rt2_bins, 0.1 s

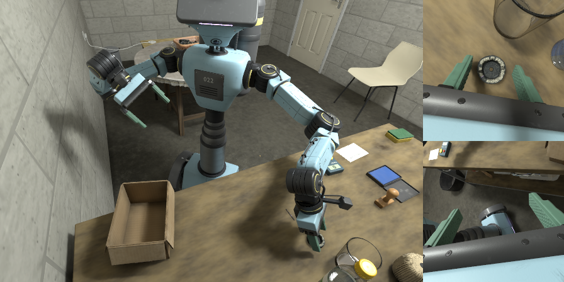R 431 -67 234, -8 73 -68, 89 -25 -38, 110. L 541 534 31, 11 49 -87, 98 -21 0, 66. Camera 935 324 648, -71 -25 -66, -37 93 4

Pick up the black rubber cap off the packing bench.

0 128 128 128 128 128 128 0 128 128 125 128 128 127 102
